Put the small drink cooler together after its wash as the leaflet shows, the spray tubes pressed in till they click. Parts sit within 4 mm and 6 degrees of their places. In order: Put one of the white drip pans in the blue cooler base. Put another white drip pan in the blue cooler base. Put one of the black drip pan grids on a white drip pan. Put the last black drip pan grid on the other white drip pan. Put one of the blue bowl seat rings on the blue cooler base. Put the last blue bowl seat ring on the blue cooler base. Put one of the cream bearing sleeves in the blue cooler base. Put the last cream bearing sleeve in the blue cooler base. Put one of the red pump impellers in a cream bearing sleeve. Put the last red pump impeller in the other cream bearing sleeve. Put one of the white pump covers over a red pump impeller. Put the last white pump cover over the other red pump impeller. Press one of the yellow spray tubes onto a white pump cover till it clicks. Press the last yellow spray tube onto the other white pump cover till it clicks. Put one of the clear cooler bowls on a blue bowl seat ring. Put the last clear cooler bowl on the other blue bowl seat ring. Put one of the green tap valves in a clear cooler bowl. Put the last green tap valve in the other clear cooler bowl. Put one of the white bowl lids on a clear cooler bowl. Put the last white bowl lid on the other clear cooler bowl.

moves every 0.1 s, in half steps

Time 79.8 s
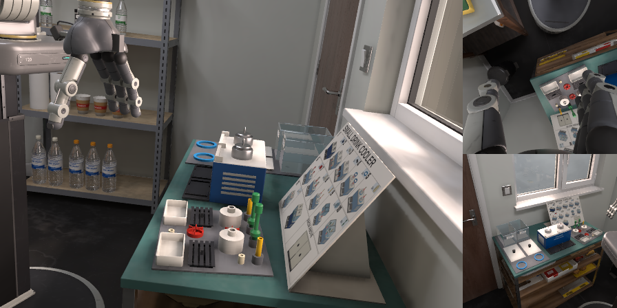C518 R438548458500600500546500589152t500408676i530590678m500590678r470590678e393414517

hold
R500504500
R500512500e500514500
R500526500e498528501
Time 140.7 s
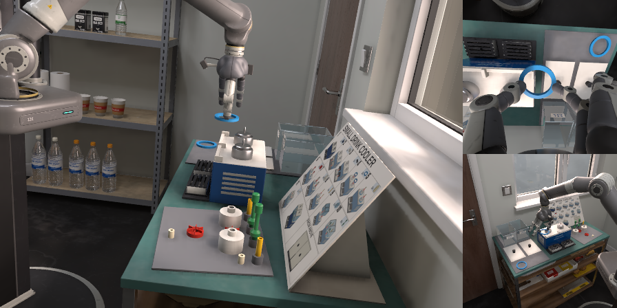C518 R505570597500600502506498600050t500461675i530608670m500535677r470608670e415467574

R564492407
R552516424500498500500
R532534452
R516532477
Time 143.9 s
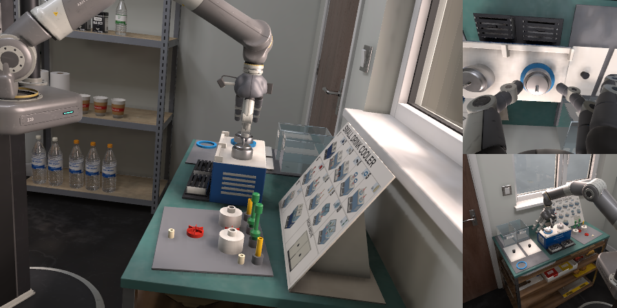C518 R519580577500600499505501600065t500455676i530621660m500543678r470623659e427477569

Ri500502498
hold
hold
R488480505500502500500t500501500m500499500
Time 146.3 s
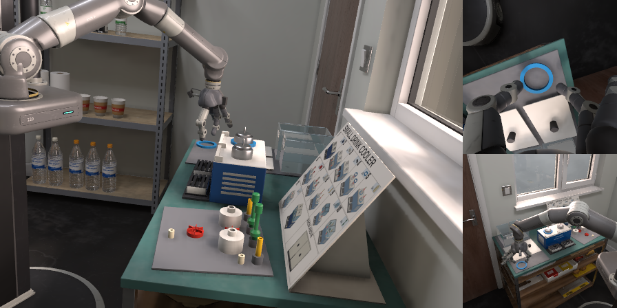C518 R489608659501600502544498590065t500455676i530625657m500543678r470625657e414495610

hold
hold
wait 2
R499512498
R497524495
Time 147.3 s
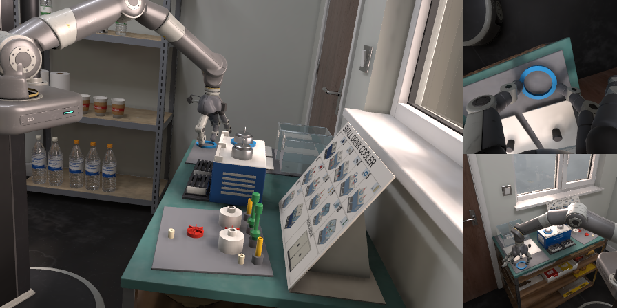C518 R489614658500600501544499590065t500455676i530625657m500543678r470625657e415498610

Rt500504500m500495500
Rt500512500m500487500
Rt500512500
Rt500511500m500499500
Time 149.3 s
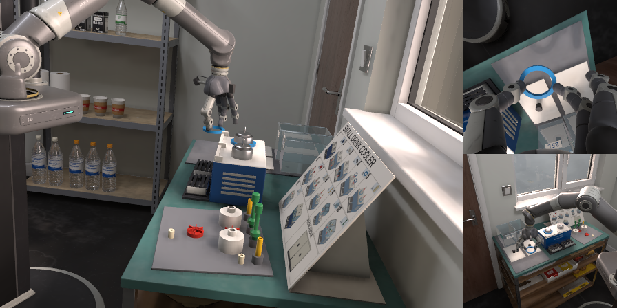C518 R496590631501600502551497586053t500460676i530595676m500536678r470597675e413478595

R526438393498508501500r500497501e497462454
R526438393498508501500e496468458
R529442392500508500500e499472454
R530446388500508500500
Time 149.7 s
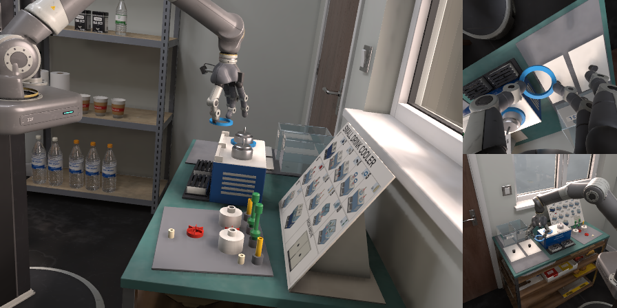C518 R502576607501600502556497583053t500460676i530594676m500536678r470595676e412470584

R528450385498508501500
R528456385498508501500
R531466384500508500500
R531474382500508500500
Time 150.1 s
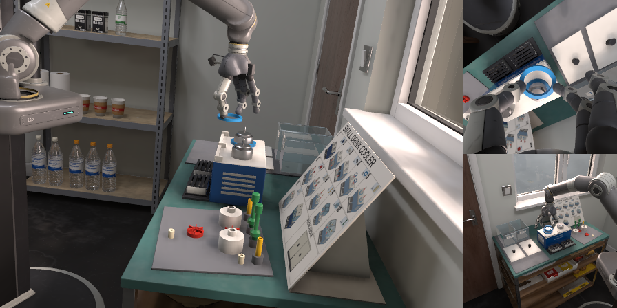C518 R508567581501600502561498579053t500460676i530594676m500536678r470595676e414466573

R530484378498508500500
R530498380498510501500e529510464
R529514382500510502500e535518465
R529528392500508500500e537522466
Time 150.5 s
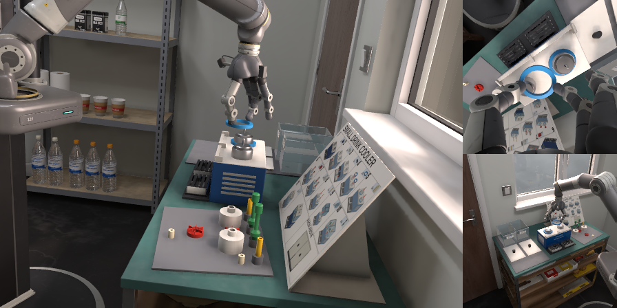C518 R515566555501600501566499575053t500460676i530594676m500536678r470595676e421468564

R519538424e529522476
R510538461499502498500
R503524486499502498500
R501510494
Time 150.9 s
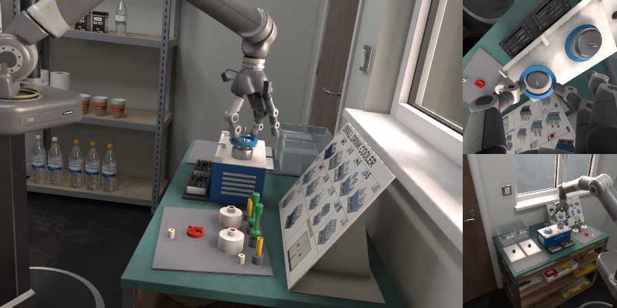C518 R518573544501600501568498573053t500460676i530594676m500536678r470595676e425472560

R500504498500500500500
hold
hold
hold
hold
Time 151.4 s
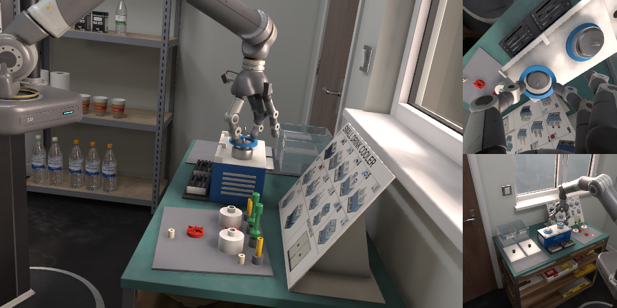C518 R518574543501600501568498573053t500460676i530594676m500536678r470595676e426472560

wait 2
R500508500
R500518500
R500516500
R500508500
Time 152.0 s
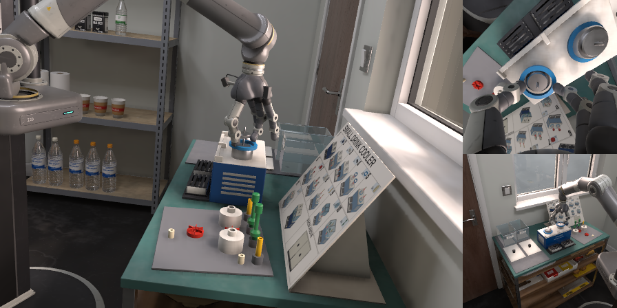C518 R518576543501600501568498573053t500460676i530594676m500536678r470595676e426473560

R499510498
R499516498
R500516500
R500510500
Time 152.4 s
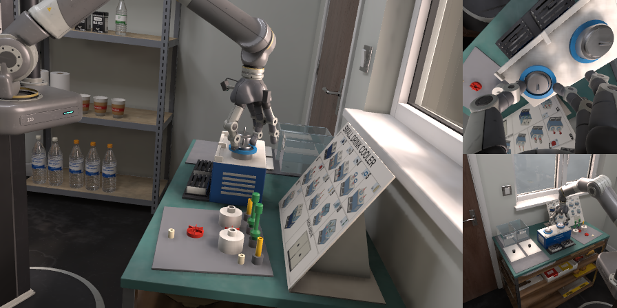C518 R518579543501600501568498573053t500460676i530594676m500536678r470595676e427474560

R500506500
Ri500501500
Rt500504499i500508497m500493498r500508496
R498500500t500498500i500519490m500501500r500520489
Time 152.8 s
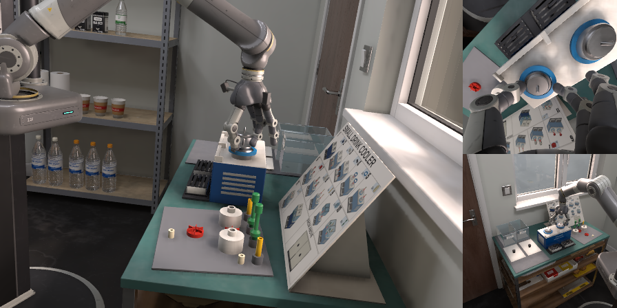C518 R518580543501600501568498573053t500460676i530597675m500536678r470596675e428474560

Rt500494500i500522487m500507500r500520488
R500500500t500494500i500519487m500508500r500516489
Ri500513489r500513489
hold
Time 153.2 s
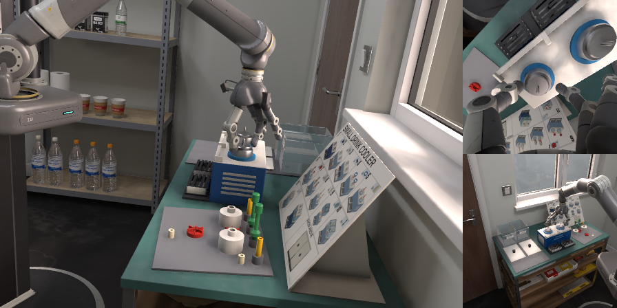C518 R518580543501600501568498573064t500455676i530621660m500543678r470619661e427474560

Rm500501500
Rr500502499
Ri500501500
hold
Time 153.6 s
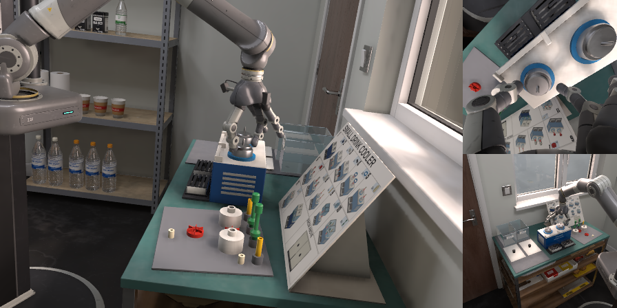C518 R518580543501600501568498573066t500454676i530625656m500544678r470625657e427474560

hold
R496474493t500508500m500492500
R490448481500496500500t500512500m500488500
R474442455500492500500t500512500m500488500
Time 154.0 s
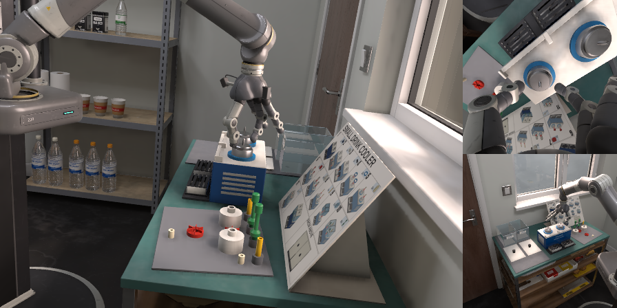C518 R517575541501600501567498574054t500460676i530625657m500537678r470624657e425471559

R461456431500488500500t500512500m500488500
R453486414500484500500t500504500m500498500e473470467
R447514407502482500500t500503499i500499501m500495499r500498501e480478464
R445530404502482500500t500503500i500500499m500497500r500500499
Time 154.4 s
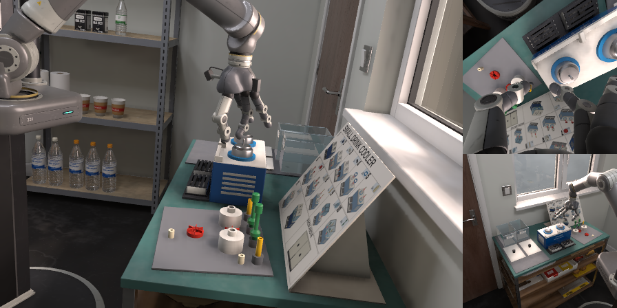C518 R508570526502600502560498580037t500469676i530625657m500529678r470624657e419464551

R446534402500482500500t500504500m500496500r500501499
R446536402500482500500i500501499m500496501
R447540407502482500500t500500501m500499500
R450548409502484499500t500503499i500503498m500494498r500498502e505506456
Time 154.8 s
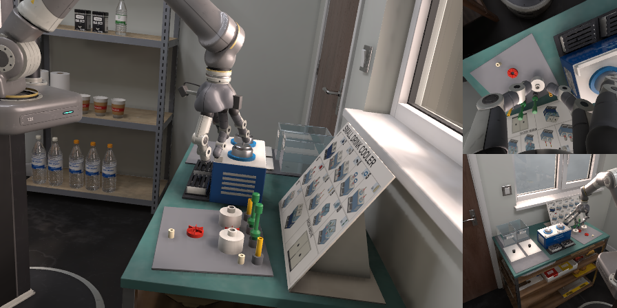C518 R495579502501600504546496589029t500472676i530622660m500524678r470625657e417463540

R451558414500486498500t500502500i500503497m500499500r500500501
R454570421500486500500m500497499
R459576424500486500500t500504499i500497502m500494499r500495504
R460576428500486500500t500501501i500501499m500501501r500499500
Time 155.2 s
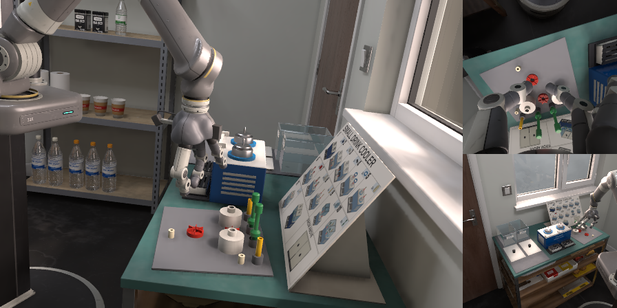C518 R485594484501600505535495593023t500474675i530623658m500520677r470622659e421467529

R464572436500488498500r500504497
R473558452500492498500r500505496
R484542471498494500500r500505496
R493522488498498500500m500501500
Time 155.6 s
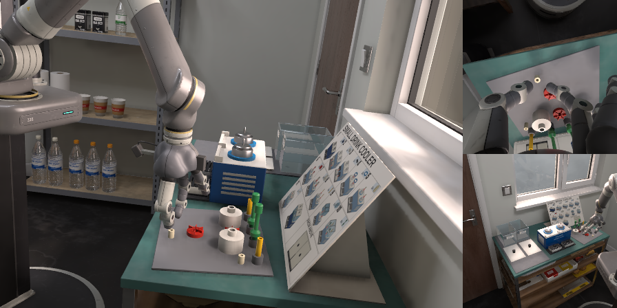C518 R479608473501600505528495596025t500474676i530624657m500523678r470624658e424473520

R497508497
hold
R500500500r500502498
hold
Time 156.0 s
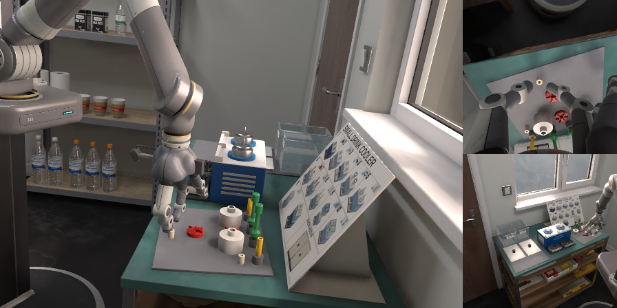C518 R478609472502600505529495596026t500474676i530624657m500523678r470623659e424473519

hold
hold
R500512500
R502526500r500503497e515516499
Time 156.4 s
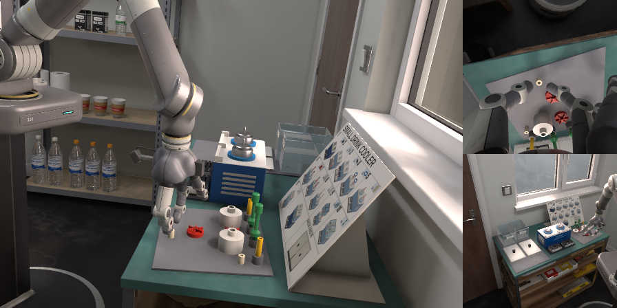C518 R478610473502600505529495596026t500474676i530624657m500523678r470623659e425474519

R502530500
R500526502
R500514500
R498506500
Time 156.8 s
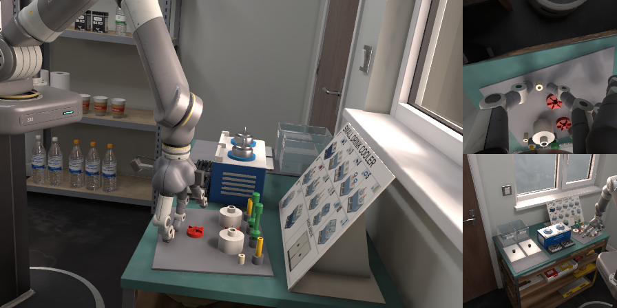C518 R479615473502600505529495596025t500475676i530624657m500523678r470622659e427477518

hold
Rt500505500m500495500r500502498
Rt500506500
Rt500506500m500495500
Rt500506500m500494500
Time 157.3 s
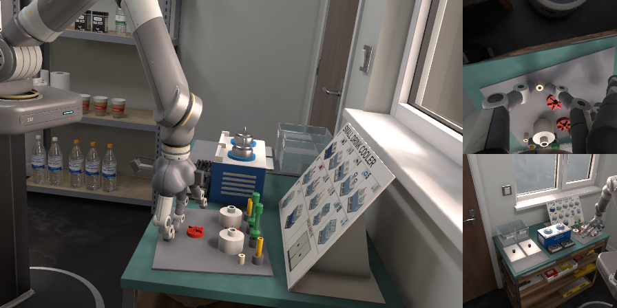C518 R478615473502600505529495596017t500479676i530624657m500519678r470622660e427476518

Rt500506500m500495500
Rt500506500m500494500
Rt500502499m500496498
Rt500504497i500494505m500491496r500499500
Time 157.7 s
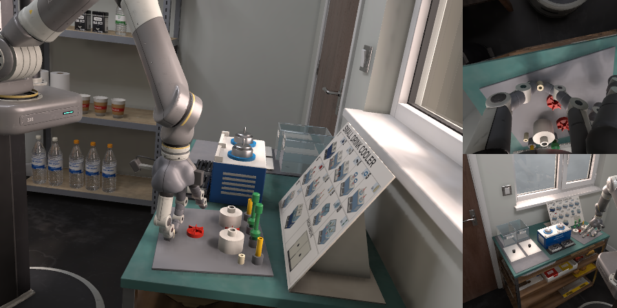C518 R478615473502600505529495596010t500483677i530624657m500516679r470621660e427476518

Ri500493506r500496503
Rt500506498i500492506m500491497r500494504
R500500500i500492506r500496503
Ri500492506r500499501
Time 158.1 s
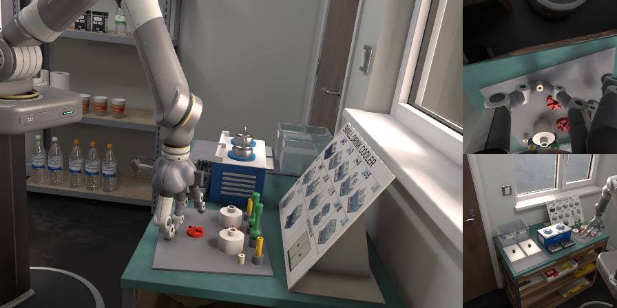C518 R478615473502600505529495596009t500483676i530616664m500515678r470611668e427477518

Ri500492505r500501499
R501496502i500492505
R506470508500498500500i500492505
R512438519i500493504r500497502
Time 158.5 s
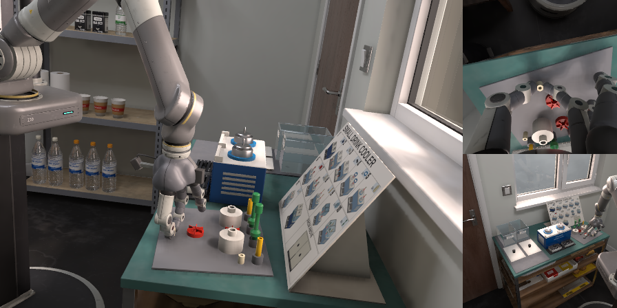C518 R479613473501600505528495596009t500483676i530606671m500515678r470611668e426475519

R524418543500496500500i500494503r500495503
R535412566500494500500
R542412578500492500500e478466556
R546414581501492502500r500497502
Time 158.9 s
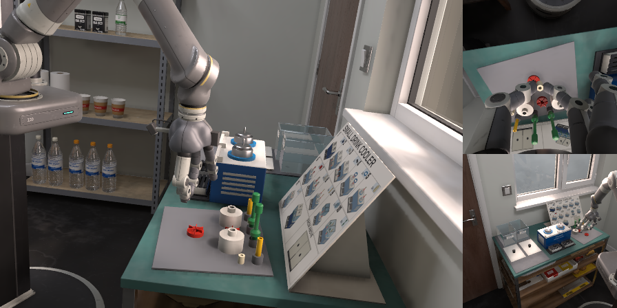C518 R486593486502600505524495597009t500483676i530600673m500515678r470606671e420466530

R549420586501492502500
R550428589500492500500
R551434593500490500500
R552440597502490500500
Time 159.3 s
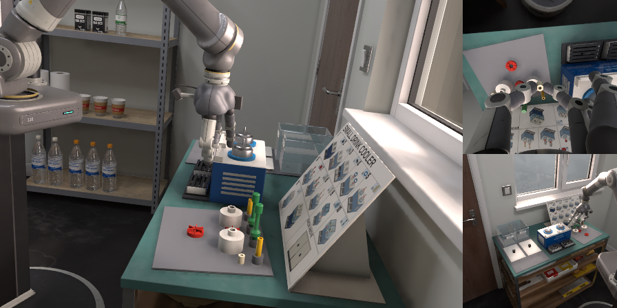C518 R497577506501600505517495598009t500483676i530600673m500515678r470604673e416462539

R558452601502490500500e508506541
R559464605500490500500
R558478607500490500500
R556490600500490500500
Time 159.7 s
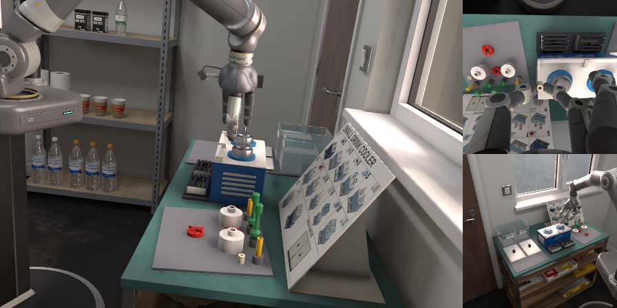C518 R510568529501600505510495599009t500483676i530600673m500515678r470604673e419464547

R542506578500492500500
R528514552502496500500
R514512526
R506506510500498498500
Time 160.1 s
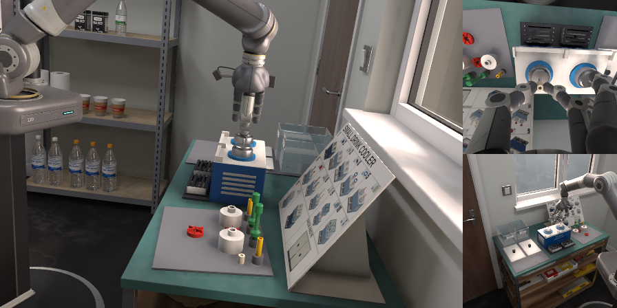C518 R517570542500600505506495600009t500483676i530600673m500515678r470604673e424469551

hold
hold
hold
hold
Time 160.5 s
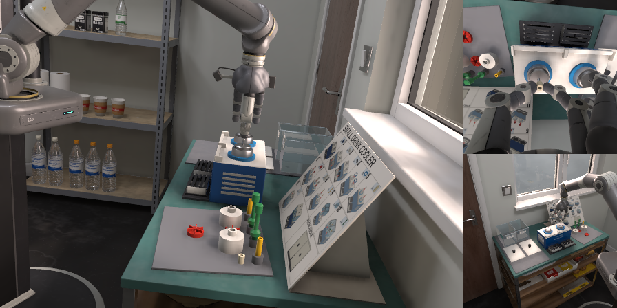C518 R517570543500600505505495600009t500483676i530600673m500515678r470604673e424469552

hold
hold
hold
R500500498502500499500
R501502496504500499500
